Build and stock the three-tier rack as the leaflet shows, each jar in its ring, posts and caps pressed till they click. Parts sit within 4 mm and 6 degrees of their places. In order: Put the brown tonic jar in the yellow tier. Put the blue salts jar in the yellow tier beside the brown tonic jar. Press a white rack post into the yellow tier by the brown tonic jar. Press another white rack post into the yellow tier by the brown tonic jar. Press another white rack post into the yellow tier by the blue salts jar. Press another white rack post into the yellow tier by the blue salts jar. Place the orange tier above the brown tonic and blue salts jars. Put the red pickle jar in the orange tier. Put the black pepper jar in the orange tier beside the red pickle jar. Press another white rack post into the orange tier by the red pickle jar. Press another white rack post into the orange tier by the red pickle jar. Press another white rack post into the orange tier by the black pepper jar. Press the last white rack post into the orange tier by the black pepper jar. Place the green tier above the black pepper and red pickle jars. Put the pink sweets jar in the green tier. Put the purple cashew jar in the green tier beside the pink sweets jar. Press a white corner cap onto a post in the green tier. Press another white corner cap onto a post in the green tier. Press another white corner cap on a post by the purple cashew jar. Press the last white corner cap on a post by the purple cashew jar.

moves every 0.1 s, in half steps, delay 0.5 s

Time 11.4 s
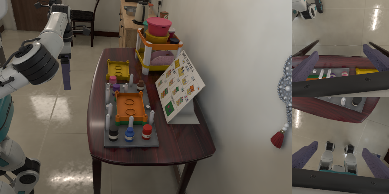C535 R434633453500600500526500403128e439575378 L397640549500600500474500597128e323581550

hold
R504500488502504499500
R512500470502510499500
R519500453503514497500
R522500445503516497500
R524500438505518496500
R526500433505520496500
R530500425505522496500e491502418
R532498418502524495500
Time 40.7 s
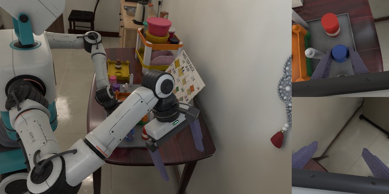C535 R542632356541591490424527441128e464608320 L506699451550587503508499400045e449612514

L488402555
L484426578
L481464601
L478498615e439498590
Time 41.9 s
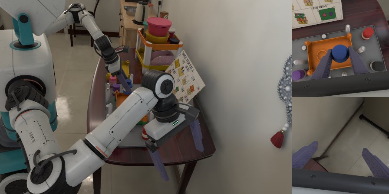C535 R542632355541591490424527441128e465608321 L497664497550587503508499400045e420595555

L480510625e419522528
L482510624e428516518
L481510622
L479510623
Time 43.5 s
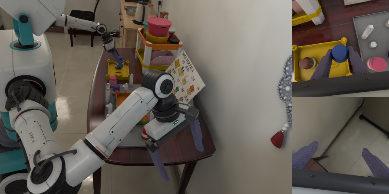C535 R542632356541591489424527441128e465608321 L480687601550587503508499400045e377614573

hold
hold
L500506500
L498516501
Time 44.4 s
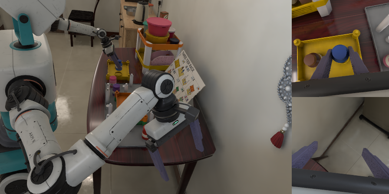C535 R542632355541591490424527441128e465608321 L479697607550587504509500400045e380618573

L500514500
L500508500
hold
hold
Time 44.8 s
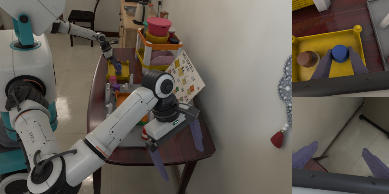C535 R542632356541591489424527441128e465608321 L478704607550587504509500400045e381621573

L499502498500500500516
hold
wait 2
L501500502
hold
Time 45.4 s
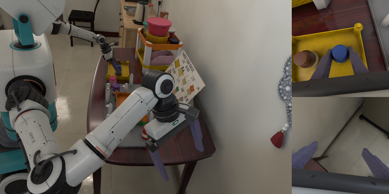C535 R542632355541591490424527441128e465608321 L478706607550586504509500400045e382622573

L500492500
L500480500
L500458500
L502436499
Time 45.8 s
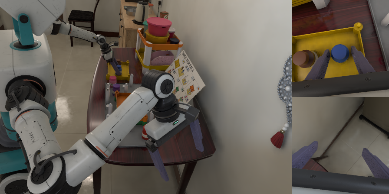C535 R542632355541591489424527441128e465608321 L478706607550587504509500400061e382622573

L503426497498500501479
L509430488e492470503
L524438468500498496500e489474500
L541446444504494488500e487480500
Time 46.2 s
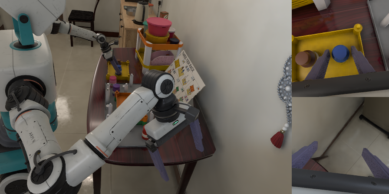C535 R542632356541591489424527441128e465608321 L478702607550586504509500400061e380620573

L553456429504490482500e489482500
L556466426504488477500e494490500
L556478426504488475500
L554486427502488476500
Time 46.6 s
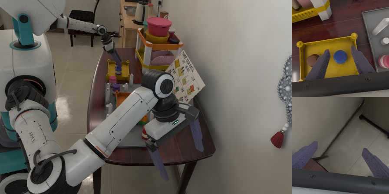C535 R542632356541591489424527441128e465608321 L481686604551586504509500400055e378614573

L551492430502490478500
L549498435504490482500
L538506448503492484500
L521516471500496489500
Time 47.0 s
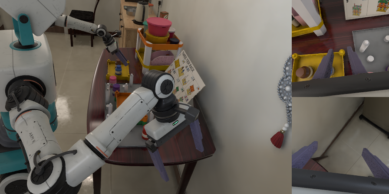C535 R542632355541591489424527441128e465609321 L493679588563576513518501402040e377612573

L509516488500498494500
L503508497
hold
hold
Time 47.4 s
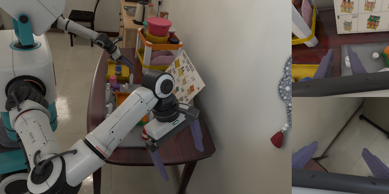C535 R542632355541591489424527441128e465608321 L503678574572567519525501403040e382614573

hold
hold
hold
L499500503
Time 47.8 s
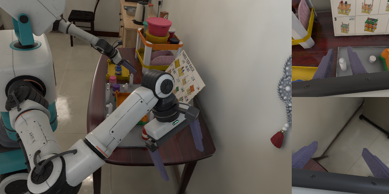C535 R542632356541591490424527441128e465608321 L504680572574565520526500403040e383616573

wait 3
L502510499
L502522499
L502540499
L502556499e514520497
L501558497e516520496
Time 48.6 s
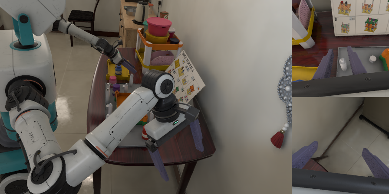C535 R542632355541591489424527441128e465609321 L504680573574565520526500403040e383616573

L499550498
L497540499
L500526500
L500512500
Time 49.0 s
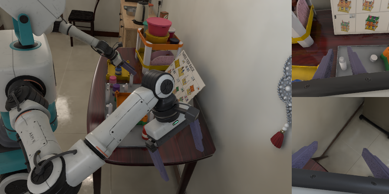C535 R542632355541591490424527441128e465608321 L504687572574565520526500403040e385620572

hold
hold
L498500501500500500471
hold
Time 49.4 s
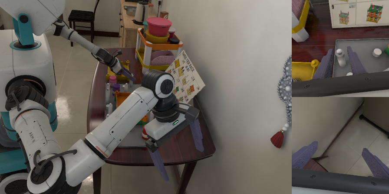C535 R542632356541591489424527441128e465608321 L504697572574565520526500403040e387624572

L500500500
hold
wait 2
L500498500
L500490500
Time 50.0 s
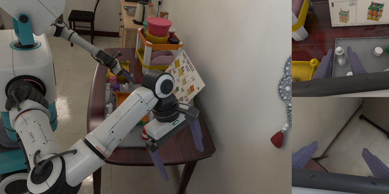C535 R542632355541591489424527441128e465608321 L504698572574564520526500403040e386624572

L501476502
L500454511500498500500
L497442527500494500500
L492452558500488500500e484474504
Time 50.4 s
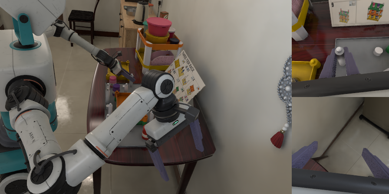C535 R542632355541591489424527441128e465608321 L504698572574564520526500403021e386624572

L489470585500482500500e492478503
L487484588500480500500
L490490576502480499500
L493492556502488499500
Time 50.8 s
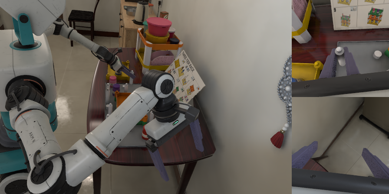C535 R542632355541591490424527441128e465608321 L504689575573564521528500404021e384620572

L494496536
L496498518
hold
hold
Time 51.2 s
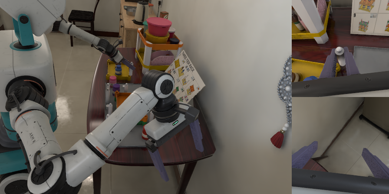C535 R542632355541591489424527441128e465609321 L501684593570564531541500409021e383617573

L502500499
L501500502
L500500511500498500500
L496500525500494500500
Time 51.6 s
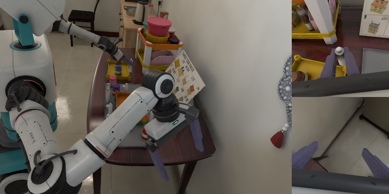C535 R542632356541591490424527441128e465609321 L501684598569564533542500409021e382617573

L492500548500490500500
L489500570500486500500e508494499
L488500583500484500500
L488500590500482500500
L486502590500482500500
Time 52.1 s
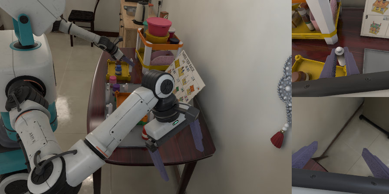C535 R542632355541591490424527441128e465609321 L500684600569564534544500410021e383617573

L485500593500482500500
L485500593500482500500
L484500591502482499500
L487504586502482499500
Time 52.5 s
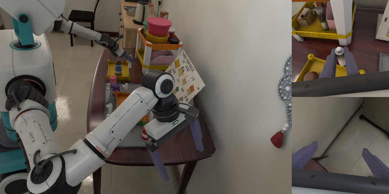C535 R542632355541591490424527441128e465608321 L498684618564564541554500416021e385617572

L489510574500482500500
L493516550
L496518523
L499512509502498499500
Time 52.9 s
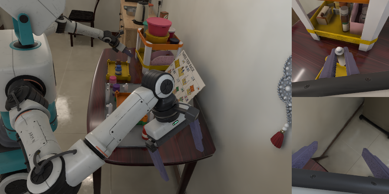C535 R542632355541591489424527441128e465608321 L495684638558564549565500424021e392619571

hold
hold
L499500498
hold
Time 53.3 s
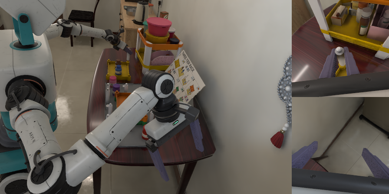C535 R542632355541591489424527441128e465608321 L493687649554565554571499429021e399623568

hold
hold
hold
L502500499
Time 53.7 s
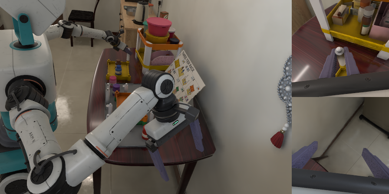C535 R542632355541591490424527441128e465608321 L493688649554564554571500430021e400624568

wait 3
L500502500
L500506500501502502500
L500510500
L500512500
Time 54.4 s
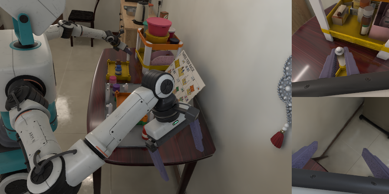C535 R542632356541591489424527441128e465608321 L493688649554564554571500430021e400624568

L498512501
L498510501
L500510500
L500512500
L500514500
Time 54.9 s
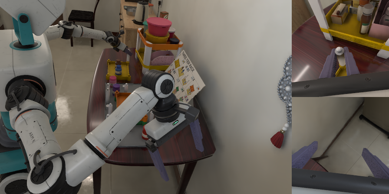C535 R542632355541591490424527441128e465608321 L494690649554565554570500429021e401625568

L500518500
L500524500
L500528500
L500532500
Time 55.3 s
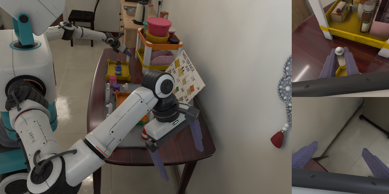C535 R542632355541591490424527441128e465608321 L493691649554564554571500429021e401626567

L501506502500500500500
hold
hold
hold
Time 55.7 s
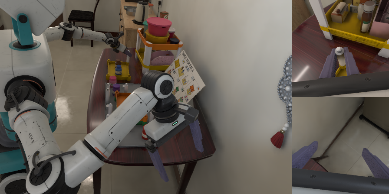C535 R542632355541591490424528441128e465608321 L493691649555564554571500429021e402627567

hold
hold
L500502500
hold
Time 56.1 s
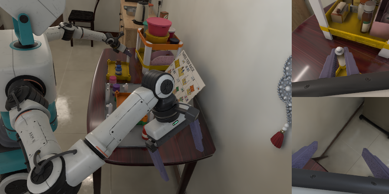C535 R542632355541591489424527441128e465608321 L494691650555564554571500429021e401626567

hold
hold
L500500500
hold
hold
hold
L500500500500500500515
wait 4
L500494500
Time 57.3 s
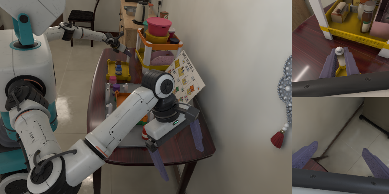C535 R542632355541591490424527441128e465608321 L494691650555564554571500429021e401626567

L499484498499500503500
L499462498
L499436498500500500504
L499426496
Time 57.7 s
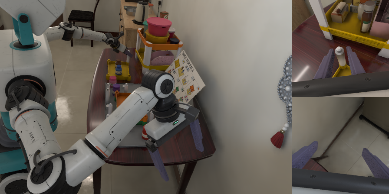C535 R542632355541591490424527441128e465608321 L494691650554564554571500429036e401626567

L500428489
L500442466497502503500
L499458432495504504500
L500474402494504507500
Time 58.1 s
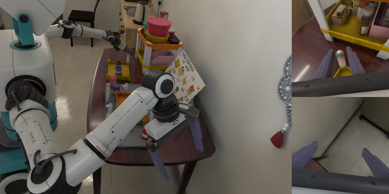C535 R542632356541591489424527441128e465608321 L494683649554564554571500429036e399622569

L500490383493506509500
L501500376491506510500
L501506374491506510500e485482501
L504508373491508510500
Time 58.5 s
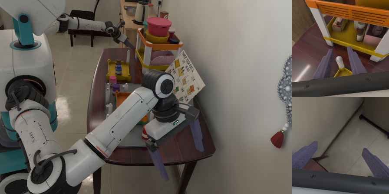C535 R542632356541591489424527441128e465608321 L493670641554566552570500428040e391614571

L504512373490508512500
L504514373488508513500
L506516372489508510500
L506516372489506510500e533486492
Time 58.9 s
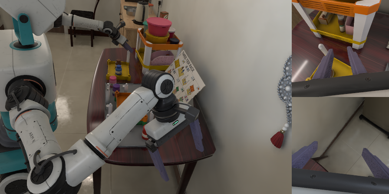C535 R542632356541591489424527441128e465608321 L493669615551572547567501426040e385610572

L506516372490506512500
L504516373491506512500
L505520375491506510500
L505524385492506507500
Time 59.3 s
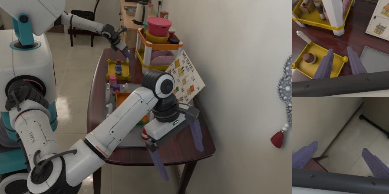C535 R542632355541591489424527441128e465608321 L494671587548579539562501422040e388608572

L504526401494504507500e549498482
L502522429
L502520459
L500518483498502501500
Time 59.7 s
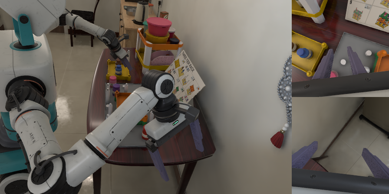C535 R542632355541591489424527441128e465609321 L494675560543585532559501419040e398606569

hold
hold
hold
L502510499
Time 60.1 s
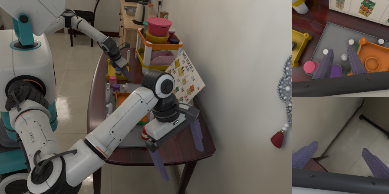C535 R542632355541591490424527441128e465608321 L495680543541586529558500418040e407607565

L502522499
L503542501
L503558501
L500560500
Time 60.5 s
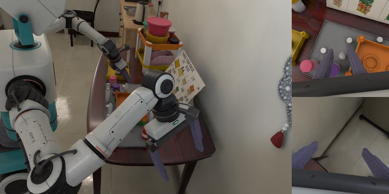C535 R542632355541591490424527441128e465608321 L495681543541587528557500418040e407607566

L500552500e508522497
L500538500e508512497
L499526498
L500512500
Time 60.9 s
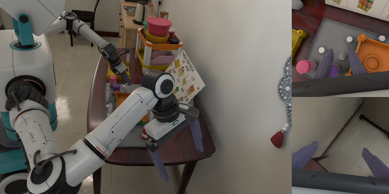C535 R542632355541591490424527441128e465608321 L495689543541587528557500418040e408612565

L500504500
L500500500500498500500
L500500500500498500470
hold
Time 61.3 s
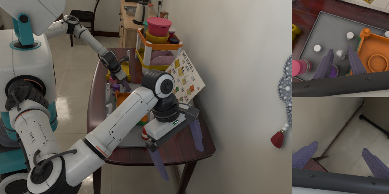C535 R542632355541591490424527441128e465608321 L495698543541587528557500418040e410615564

hold
hold
hold
hold
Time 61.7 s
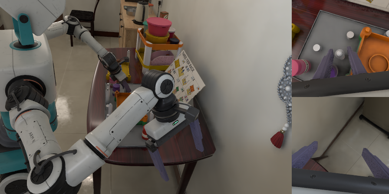C535 R542632355541591490424527441128e465608321 L495699543541587529558500418040e410616564

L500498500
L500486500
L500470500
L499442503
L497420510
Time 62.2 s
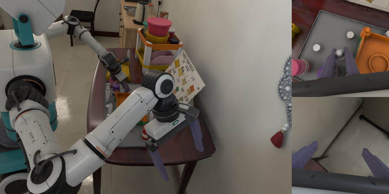C535 R542632355541591490424527441128e465608321 L495699543541587529558500418021e410616564

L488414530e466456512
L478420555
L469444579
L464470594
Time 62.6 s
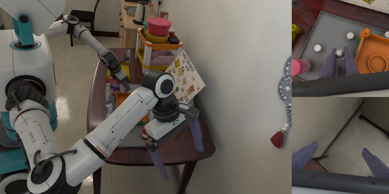C535 R542632356541591489424527441128e465608321 L495694543541587529558500418021e408613565

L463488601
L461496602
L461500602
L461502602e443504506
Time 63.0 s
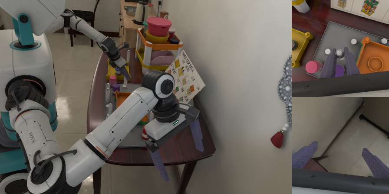C535 R542632355541591490424527441128e465608321 L492676552541587529557500418021e397606569

L461502604
L461498604
L461500602
L461500602
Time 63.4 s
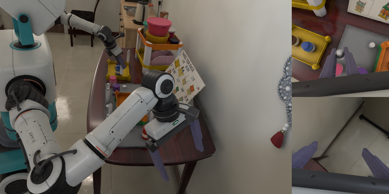C535 R542632355541591490424527441128e465608321 L484674574541587528557500418021e382608573

L461500602
L461500602
L461500602
L461502602
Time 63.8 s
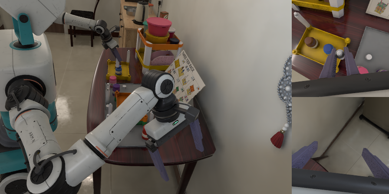C535 R542632355541591490424527441128e465608321 L475674597541587528558500418021e372610573

L463510601e517502500
L464522594e528500500
L473542572e529514502
L481556547e527524503
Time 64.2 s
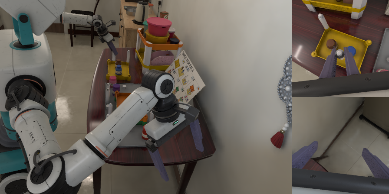C535 R542632355541591490424527441128e465608320 L467674619541587528558499418021e369611573

L490554525
L497536510
L502518499
hold
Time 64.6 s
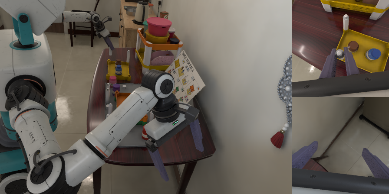C535 R542632355541591489424527441128e465609321 L459678640541587528558499418021e375613573

hold
hold
L498502501
L498506501
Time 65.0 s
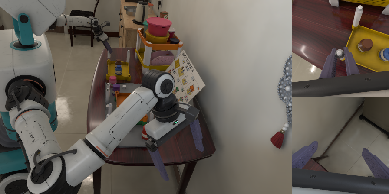C535 R542632356541591490424527441128e465608321 L457688645541587529558500418021e377616573

L498510501
L500512500
L500512500
L500510500
L498510501
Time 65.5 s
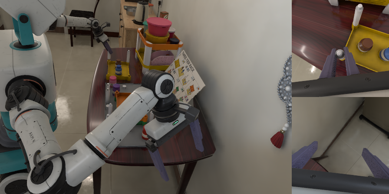C535 R542632355541591490424527441128e465608321 L457688645541587529558500418021e377616573

L500512500
L500512500
L500512500
L500516500
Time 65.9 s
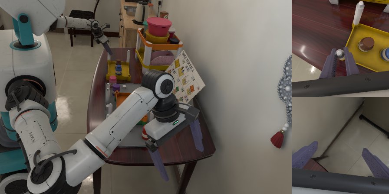C535 R542632355541591490424527441128e465608321 L457691645541587529558500418021e378617573

L500520500
L500526500
L498530501
L501504504
